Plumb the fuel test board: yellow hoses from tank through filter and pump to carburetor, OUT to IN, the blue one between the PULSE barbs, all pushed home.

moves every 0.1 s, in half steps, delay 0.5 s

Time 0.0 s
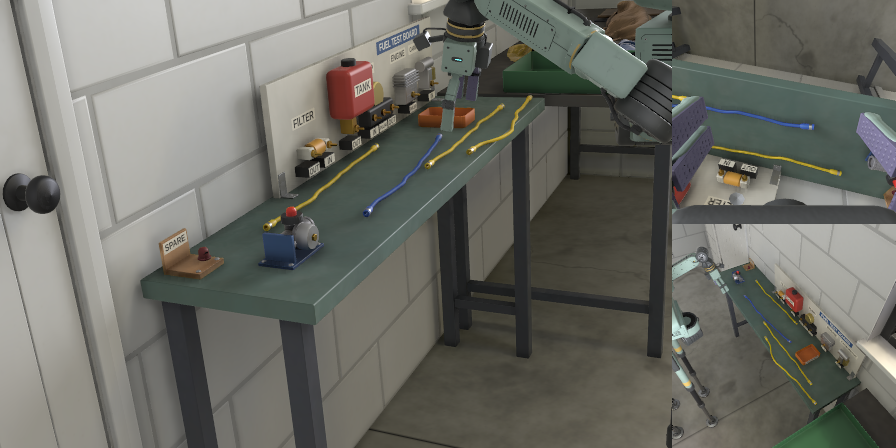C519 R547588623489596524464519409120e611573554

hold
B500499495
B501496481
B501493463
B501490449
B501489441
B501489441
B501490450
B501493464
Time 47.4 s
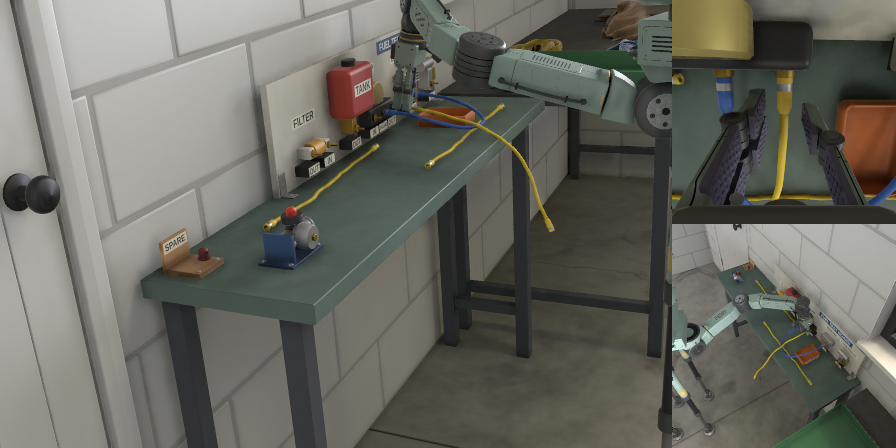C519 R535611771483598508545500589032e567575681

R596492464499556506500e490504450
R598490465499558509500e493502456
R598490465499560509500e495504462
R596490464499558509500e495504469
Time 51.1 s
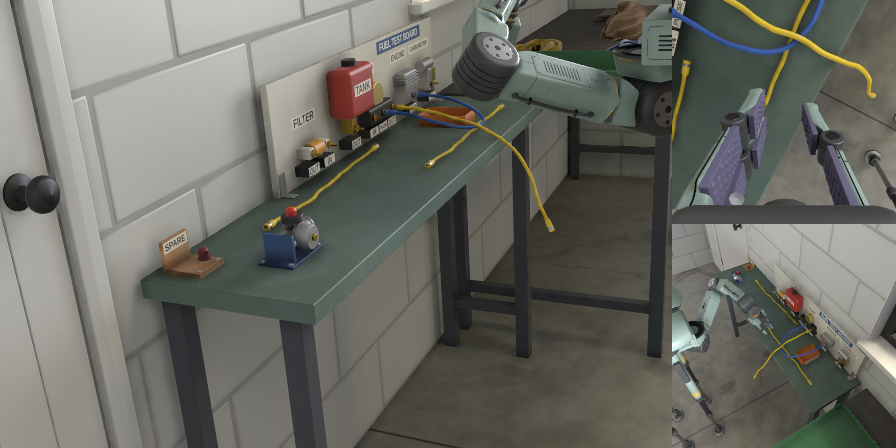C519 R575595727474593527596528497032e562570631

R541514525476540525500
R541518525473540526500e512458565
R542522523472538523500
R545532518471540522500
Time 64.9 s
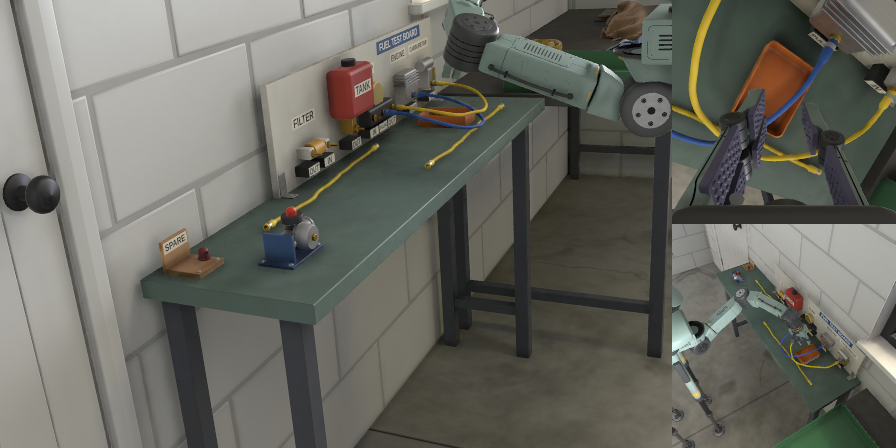C519 R562598778474593526485469594033e561568677

R467520380490456485500e510492408
R468528381486458485500e511498423
R472538386482458483500e509506433
R475542390478460482500e509508445
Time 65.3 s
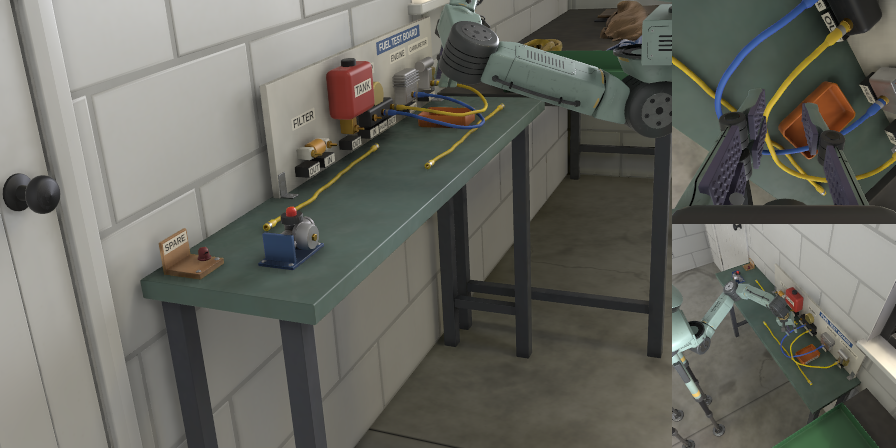C519 R555599753474594520456470584033e558569655

R476542395477462484500e510506455
R479536413479468488500
R485528435484476493500e510494476
R492516463489484496500e510484487
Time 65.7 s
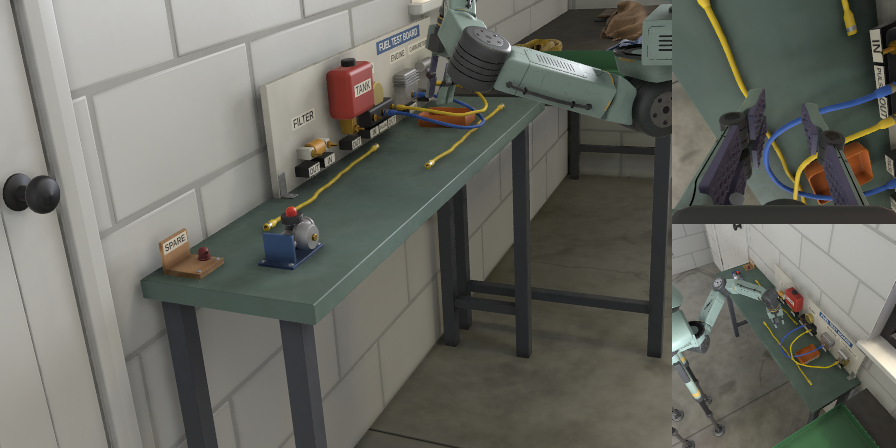C519 R549604727480598505429482568033e561569637

R497506482e508486495
hold
hold
hold
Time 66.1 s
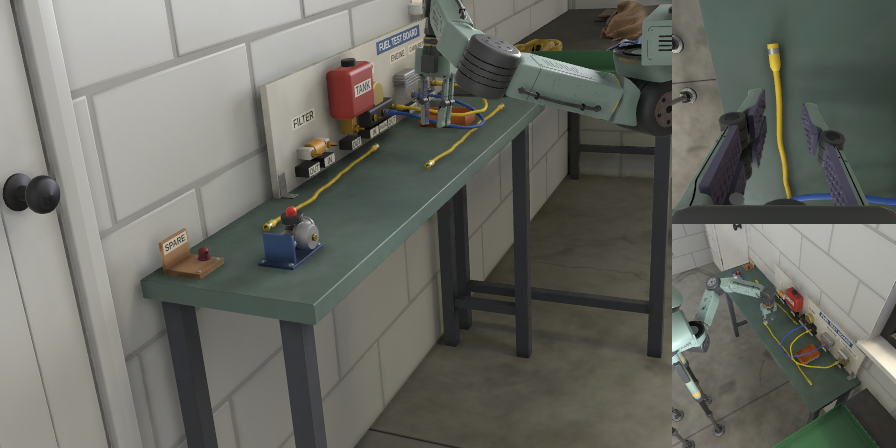C519 R545612709490599488414498551033e563569629

R497518498500498500500
R492536493
R489550487500496500500
R489556484500494500500
R493552489
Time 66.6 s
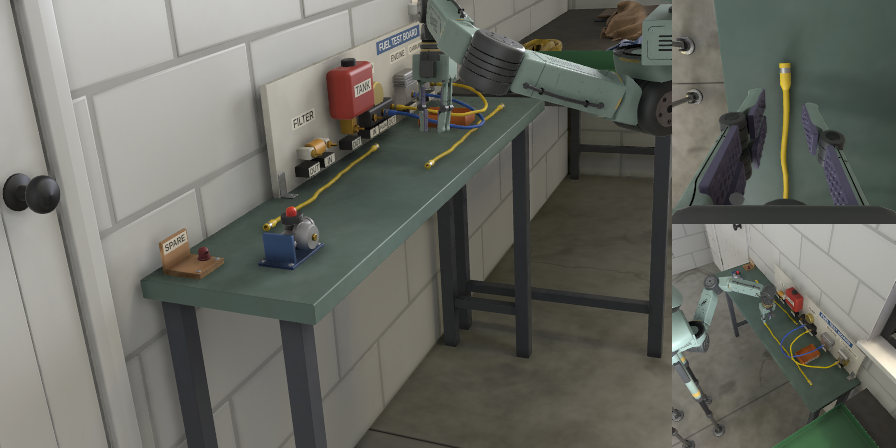C519 R545613706492598485412500548033e564568628

R496542495500498500500e498516492
R498534499e498512496
R498526499e498508499
R500514500
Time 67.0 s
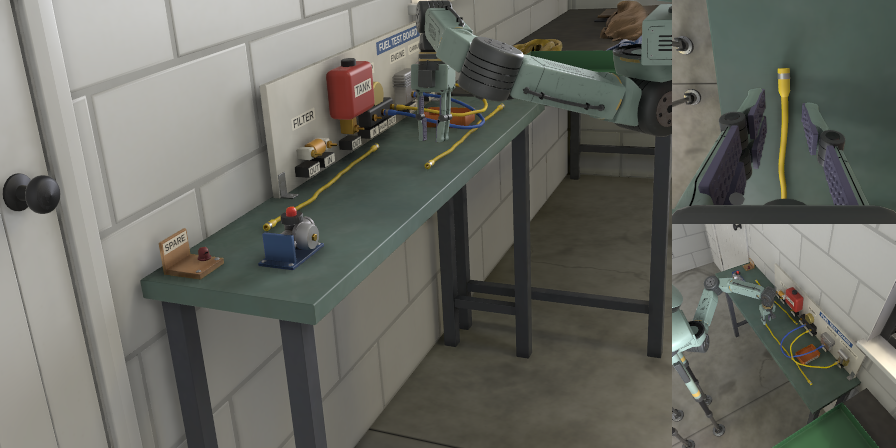C519 R543621705492598485411500546033e563573625

hold
R500506500500500500468
hold
hold
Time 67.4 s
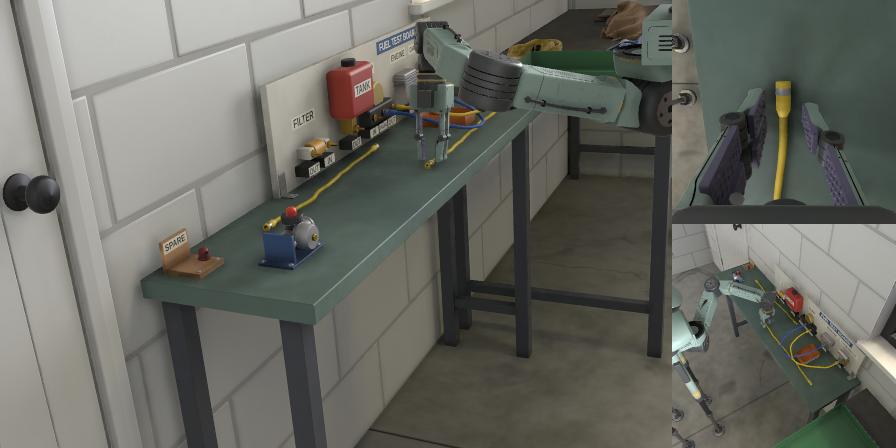C519 R542630703492598484410500545033e562576624

hold
hold
hold
hold
